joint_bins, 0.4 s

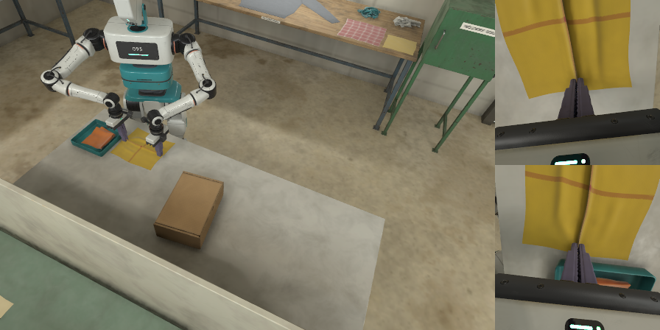R joints 72 34 -95 111 -111 79 16, 382 -97 14, 2 4 -100, 89 -45 0, 2. L joints 74 27 -91 84 -101 79 -59, 487 107 14, -2 -5 -100, -89 46 0, 3. Torso joints 403. Base. Camera 1690 448 1327, -65 7 -75, 3 100 7

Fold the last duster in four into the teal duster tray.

136 130 134 136 137 137 131 0 135 131 132 136 133 136 132 5 128 128 128 128
